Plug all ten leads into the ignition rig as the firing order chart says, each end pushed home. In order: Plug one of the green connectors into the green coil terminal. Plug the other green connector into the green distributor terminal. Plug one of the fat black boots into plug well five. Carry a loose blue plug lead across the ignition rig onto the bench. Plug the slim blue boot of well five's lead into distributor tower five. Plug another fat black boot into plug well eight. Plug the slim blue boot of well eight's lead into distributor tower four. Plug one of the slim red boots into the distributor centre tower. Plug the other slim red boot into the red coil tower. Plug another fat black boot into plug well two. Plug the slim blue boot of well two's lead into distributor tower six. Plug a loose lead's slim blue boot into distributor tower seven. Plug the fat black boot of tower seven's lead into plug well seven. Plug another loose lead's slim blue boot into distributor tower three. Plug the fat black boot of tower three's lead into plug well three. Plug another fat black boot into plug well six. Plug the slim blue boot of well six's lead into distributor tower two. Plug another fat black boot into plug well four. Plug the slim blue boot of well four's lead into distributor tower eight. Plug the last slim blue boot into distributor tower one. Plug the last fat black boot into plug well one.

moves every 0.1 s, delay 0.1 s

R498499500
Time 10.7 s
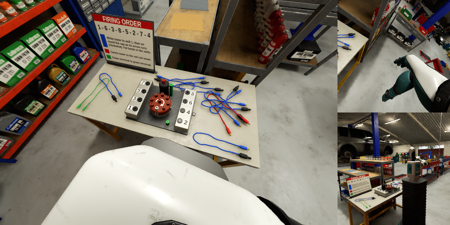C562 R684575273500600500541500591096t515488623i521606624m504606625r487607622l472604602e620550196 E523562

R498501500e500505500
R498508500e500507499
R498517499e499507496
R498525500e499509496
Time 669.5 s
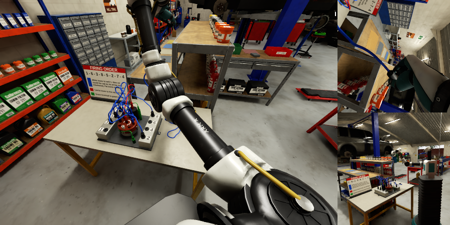C542 R506513415562550561430500571006t515532624i515563625m506545563r490543556l478542551e499552330 E470542

R504503487501500499500
R509508476502500499500
R515514463503501498500
R519517455503501497500
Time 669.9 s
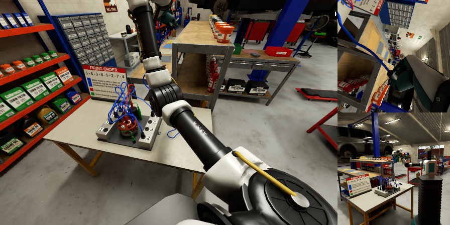C542 R509516407563547562430499571006t515532624i515563625m506545563r490543556l478542551e498560329 E470542

R521521451502502497500
R522522451502502497500
R521526453502502497500
R520530457502503497500
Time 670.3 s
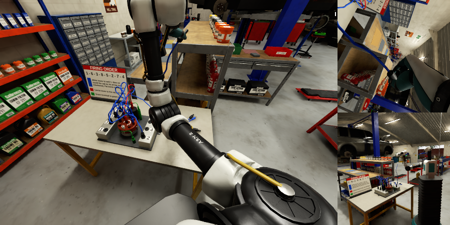C542 R518525388565542563431499572006t515532624i515563625m506545563r490543556l478542551e497577326 E470542

R517535466500509499500
R514538477498514502500
R509541491496518504500
R506543501495519505500
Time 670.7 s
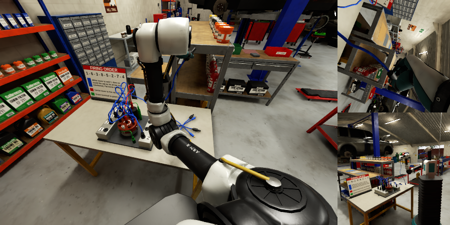C542 R524541379574544551443499582006t515532624i515563625m506545563r490543556l478542551e497591319 E470542

R504545512496519506500
R503547519497519506500
R503545524497518507500
R502543527497517509500
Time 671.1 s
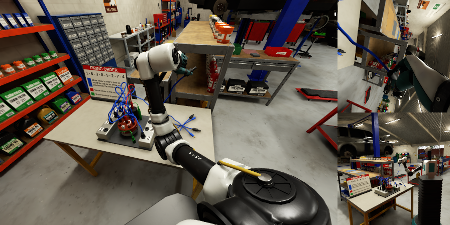C542 R526561385580553528467500594006t515532624i515563625m506545563r490543556l478542551e503601315 E470542

R502540529497517511500
R502540531497516512500
R502539534498515512500
R502540536500515512500
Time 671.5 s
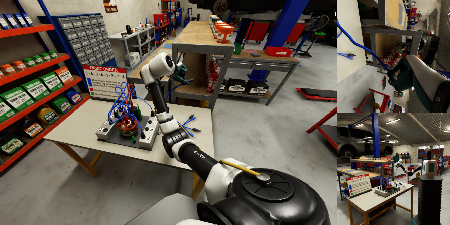C542 R527579398575566507490501599006t515532624i515563625m506545563r490543556l478542551e510600319 E470542

R500539534501515512500
R498539531501515513500
R495535524501513514500
R493532519502511515500
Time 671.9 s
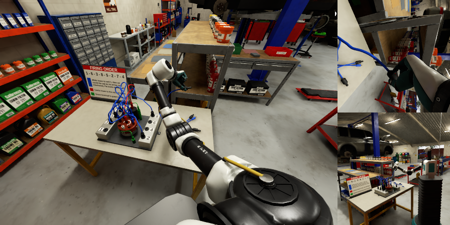C542 R526596410562578493511500599006t514532624i515563625m506545563r490543556l478542551e513595324 E470542

R493525512503508517500
R493519507504504519500
R493516503504501520500
R494515502504501520500
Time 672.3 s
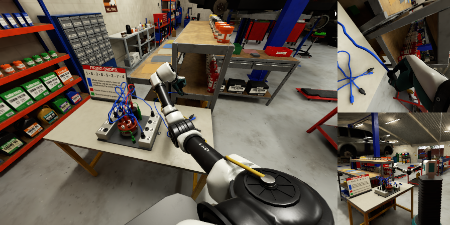C542 R523606414540591492519500598006t514532624i515563625m506545563r490543556l478542551e516595324 E470542

R493515500504501520500
R492514499504501520500
R491514497504500520500
R491513496504500520500
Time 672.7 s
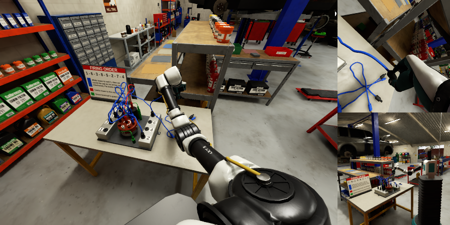C542 R519613415514599498520500598006t514532624i515563625m506545563r490543556l478542551e523601322 E470542

R490513494504501520500
R489513493504501520500t507538480
R489513493504501520500
R489512494504500520500
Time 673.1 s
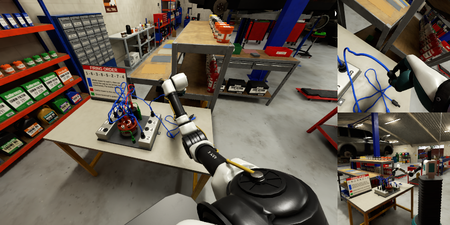C542 R513620414486599504521499598006t515532624i515563625m506545563r490543556l478542551e531608318 E470542

R489511494504500520500
R488511493504501520500
R487511493504501520500
R485511493504500520500
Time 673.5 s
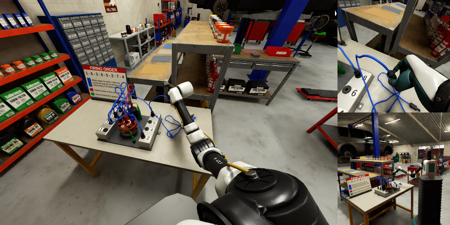C542 R507625412460591510522500597006t515532624i515563625m506545563r490543556l478542551e540615312 E470542

R478513491504498519500
R469515489505496519500
R459514487505493518500
R452512486506492517500
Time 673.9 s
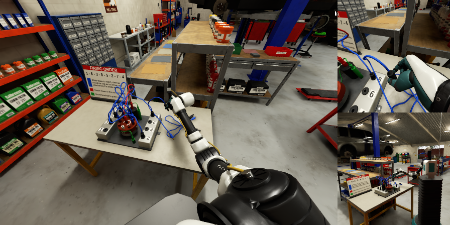C542 R495630409437577512517499598006t515532624i515563625m506545563r490543556l478542551e542621304 E470542

R452511486505491517500
R455513488505492517500
R459521489503494513500
R463528490502496508500
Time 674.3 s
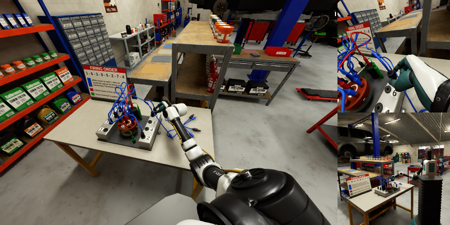C542 R475636404421560509507495600006t515532624i515563625m506545563r490543556l478542551e535624299 E470542

R474528493
R485523496
R495513498
R499504499
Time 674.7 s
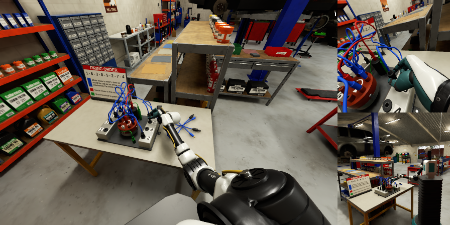C542 R468646403419558508506494600006t516532624i515563625m506545563r490543556l478542551e529625297 E470542

hold
hold
hold
hold
R500500499503500503500
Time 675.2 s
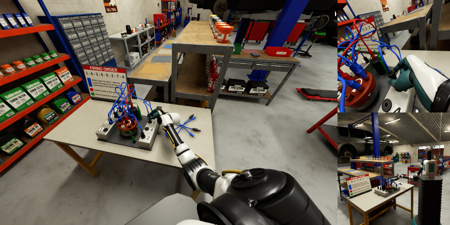C542 R468647403419558508506494600006t516532624i515563625m506545563r490543556l478542551e529625297 E470542

R500502500505500506500
R501506499504500505500
R500506499
R500506499
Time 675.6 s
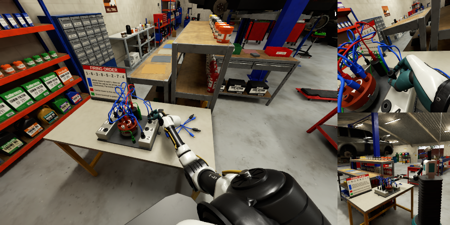C542 R468649403416553511506489599006t516532624i515563625m506545563r490543556l478542551e530626296 E470542

R499504499
R499502499
R499502498
hold
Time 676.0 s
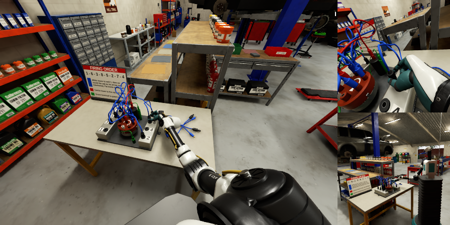C542 R468651404416553511506489599006t517532624i515563625m506545563r490543556l478542551e530626297 E470542

hold
hold
hold
R499498499500500494500t503539480
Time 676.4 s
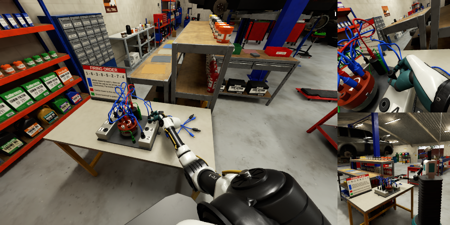C542 R468651403416553511506489599006t517532624i515563625m506545563r490543556l478542551e530626296 E470542

R498498499500500489500
R497498499500500486500
R498499499500500486500
R499499499500499486500
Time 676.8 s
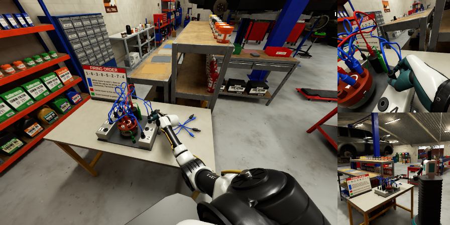C542 R468651404426566511504489599006t517532624i515563625m506545563r490543556l478542551e526625297 E470542

R498500499500499486500
R498500499500500485500
R499501498500500486500
R500506498500497491500
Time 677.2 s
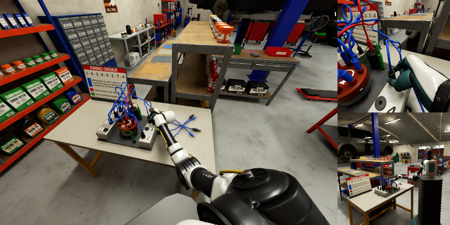C542 R468651404440579510502489599006t517532624i515563625m506545563r490543556l478542551e521623298 E470542

R501511498501494496500
R502515498501492498500
R503519497500491498500t499538480i510456472
R503522497499490498500t501540478i509457475
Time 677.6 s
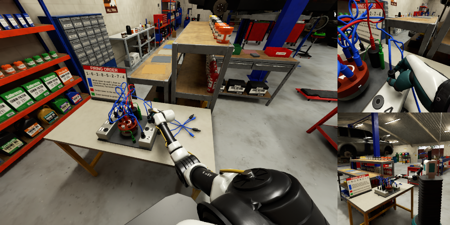C542 R468654404442581506492486599005t521534623i515563625m506545563r490543556l478542551e522622301 E470542

R501517499499490499500
R500517498498489499500
R499515498498489498500
R498512498497493498500
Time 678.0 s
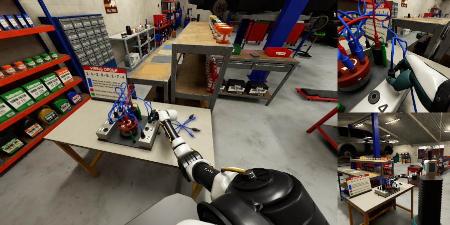C542 R468655405441581499478485596004t525535623i515564625m506545563r490543556l478542551e524620306 E470542

R498509498
R497505498497499498500
R497503498497499498500
R497503498
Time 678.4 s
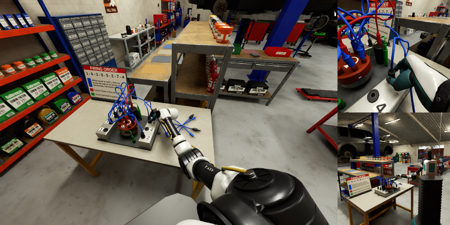C542 R468654404442581496475487596004t524535623i515564625m506545563r490543556l478542551e525619306 E470542

hold
hold
R499500498500500500500t498521492i504476491
R500497499501500500500t501500500i500499500
R500497499t500498500i500502500
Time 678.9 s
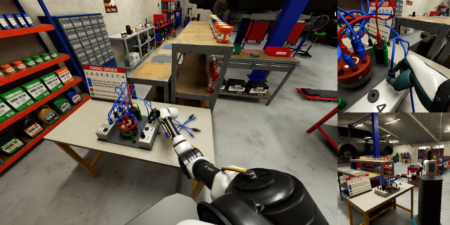C542 R468654404442581496475487596006t524533623i515564625m506545563r490543556l478542551e525619305 E470542

Rt500497499i500505500
R499497498t497493500i500507500m500500502r500499502l500499501
Rt493491501i500507500m500497504r500498504l501497503
Rt493493501i500502500m500500506r500499503l500498504
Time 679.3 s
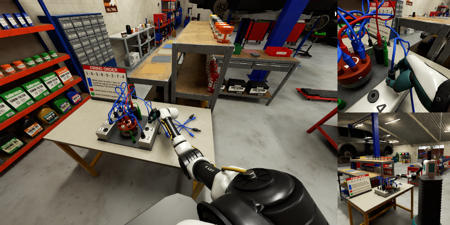C542 R468654404442582496475487596016t522526623i515571625m506544565r490542558l478541552e525619305 E470542

Rt494497501m500500506r500499506l501498506
Rm500500506
Rm500500502r500499505l501500504
Rm500500502r500500502
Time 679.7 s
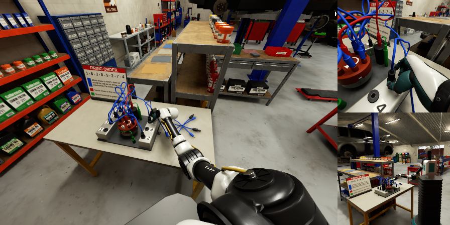C542 R468654404442581496475487596019t516523624i515571625m506543571r490541564l479539558e525619305 E470542

Rm500500502r500500502l500500502
Rt499500500m500500502
Rm500500502
hold
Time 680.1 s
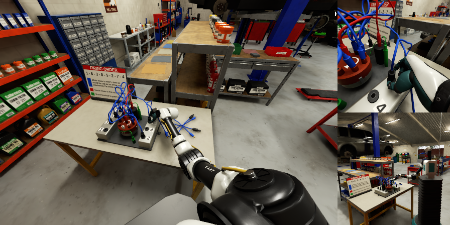C542 R468654404442581496475487596019t515523624i515571625m506543573r490540566l478539560e525619305 E470542

hold
hold
R500493499497503501500
R500489499495505503500
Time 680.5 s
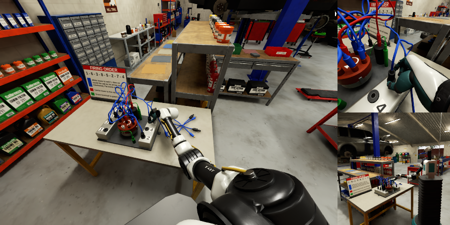C542 R469653404442581496476488596019t515523624i515571625m506543574r490540566l478539560e525619305 E470542

R500486500494506503500
R500487500493506503500
R500486500493506503500
R500487500493506503500
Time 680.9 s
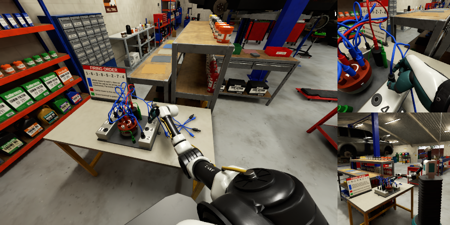C542 R469649404437578493485497599019t515523624i515571625m506543574r490540566l478539560e525619306 E470542

R500490500
hold
hold
Rt500505500i500495500
hold
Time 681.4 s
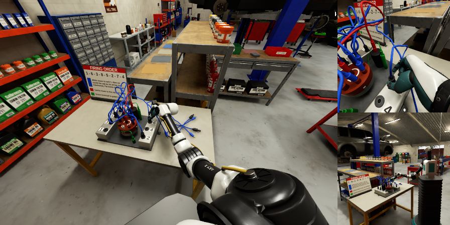C542 R469646404436576493488500599019t515523624i515571625m506543574r490540566l478539560e525618306 E470542

R499498498t500505500i500495500
Rt500505500i500495500
Rt500504500i500495500
Rt500504500i500495500
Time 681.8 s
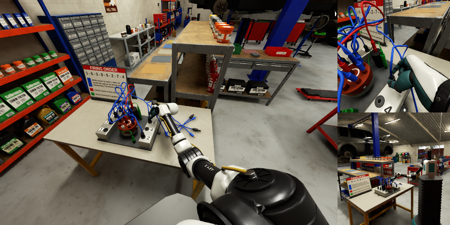C542 R468646404436576493488500599009t515529624i515564625m506543574r490540566l478539560e525619306 E470542

Rt500505500i501495500
Ri501495500
Rt500505500i501495500
Rt500503500i500495500
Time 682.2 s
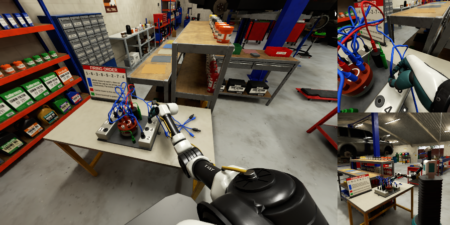C542 R468646404436576493488500599001t515534625i516558626m506543574r490540566l478539560e525619306 E470542

Rt500506498i500494498
Rt502521492i503480491m500500498r500500498l501500498
Rt504534483i507468482m500500497r500500497
Rt505540478i508462476m500500497l501501497
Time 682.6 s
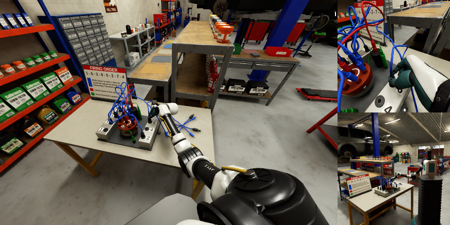C542 R468646404436576493488500599000t515536624i516556625m506543573r490540565l479539559e525618306 E470542

Ri509462476m500500497r500500497
Rm500500497r500500497l501500497
R500499499t506543475i509460473m500500497l500500498
Rm500500497r500500497l500500498
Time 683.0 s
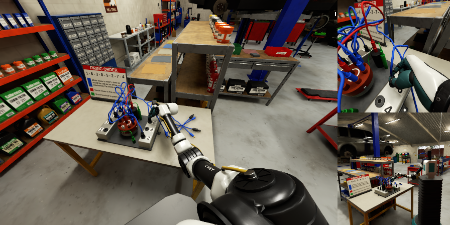C542 R468646404436576493488500599000t515537624i516555625m507543569r490540561l479540555e525619306 E470542

Rm500500497l500500498
Ri509459472m500500497r500501497l500501498
hold
Rt506542474m500500497r500501498l500501498
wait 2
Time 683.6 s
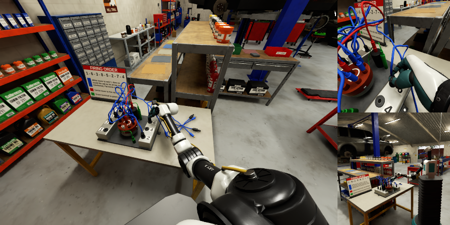C542 R468646404436576493488500599000t515538624i516556625m507544564r490541557l478541552e525618306 E470542

R500502499500504500500m500501499r500501499l500501499
R500504498500508500500
R501507497500511500500
R501509497500512499500
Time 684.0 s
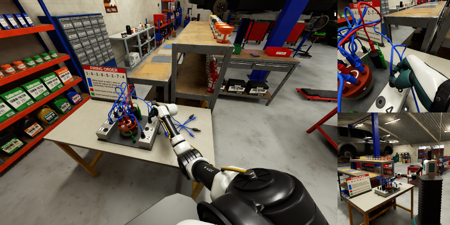C542 R469646405435576499497499600000t516538624i517556625m507545563r490542556l478542551e523620304 E470542

R500511497500513499500
R500513497499511499500
R500514498499503499500
R500515499499494498500
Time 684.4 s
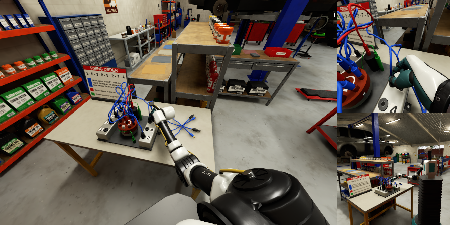C542 R469647405435575508510498599000t516538624i517556625m507545563r490542556l478542551e521622301 E470542

R500516500498489498500
R500512501499488499500
R500511500499488499500
R500511499499489498500
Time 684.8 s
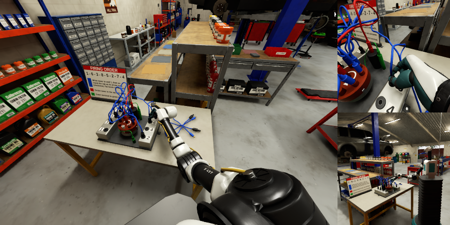C542 R469648405434575498495498600000t516538624i517556625m507545563r490542556l478542551e524620305 E470542

R499508499
R499506499498497498500
R499502499
R499499499
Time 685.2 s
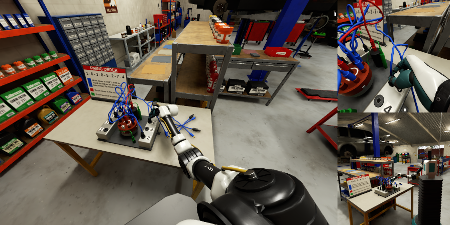C542 R469648405435576493489500599000t516538624i517556625m507545563r490542556l478542551e525619307 E470542

R499498499
Rt505539478i508461476r499501500
Rt504534482i507465480
R499499499
Rt504536481i507464479m500500501r500500501l501500501
R499498499t505538480i508463478
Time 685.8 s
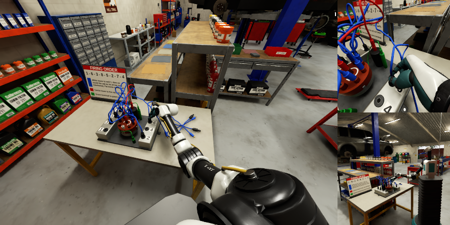C542 R469648404436576493489500599000t516537624i516555625m507545563r490543557l478542551e525619306 E470542

R500496498
R501496498t504534482i507466480m500500501l500499501
R501497499t502516493i503484492m500500502r500498503l500500502
R500498499t500493499i500507499m500499507r500499504l500499504
Rt500485500i499516500m500499505r500498507l501498507
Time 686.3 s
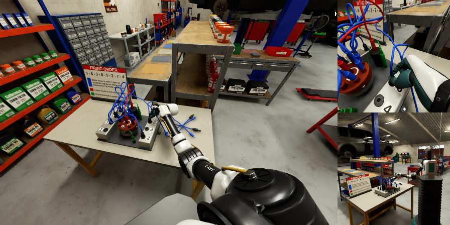C542 R469648404436577492489500599000t515537624i516556625m507544565r490542559l478541553e525619306 E470542

Rt500484500i499518500m500498505
Ri499513501m500499504r500499505
R503494499t500496500i500503500r500500502
R508486499i500499500m499501503
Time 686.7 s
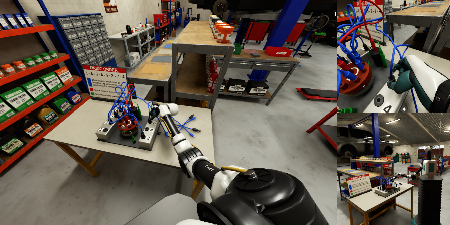C542 R469648404436576492489500599021t515521624i515573625m507542572r490540566l479539559e525619306 E470542

R514476500
R520467501
R523462502
R523459502500500501500
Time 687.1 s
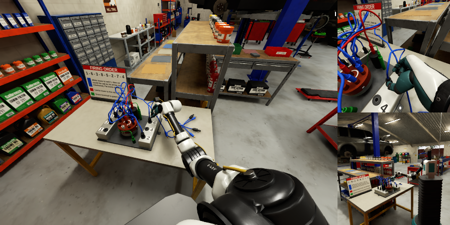C542 R476638405436577493489500599021t515522624i515572625m506543574r490540566l479539559e532618308 E470542

R519463501
R514471500500500500500
R508482499
hold
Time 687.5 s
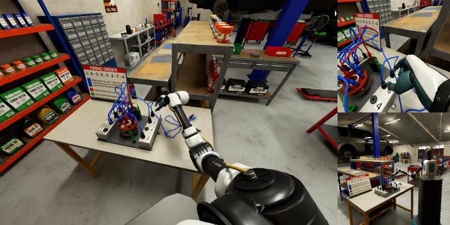C542 R483625406436576493489500599021t515522624i515572625m506543574r490540566l479539559e537616311 E470542

R500496499
hold
hold
R508492497501498499500t500499500i500501500
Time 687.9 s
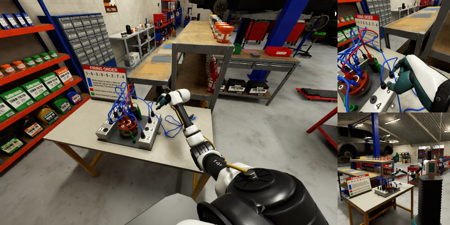C542 R483624406436576493489500599021t515522624i515572625m506543574r490540566l479539559e538615311 E470542

R518486495501495498500t500507499i500493499m500500499r500500499
R532486491502490496500t500502500i500498500m500500501r500500501
R542490487502486494500t500510498i501490498m500500499r500500499l500500499
R549491485503484493500t500498501i500501501m500500501r500500501l500500501
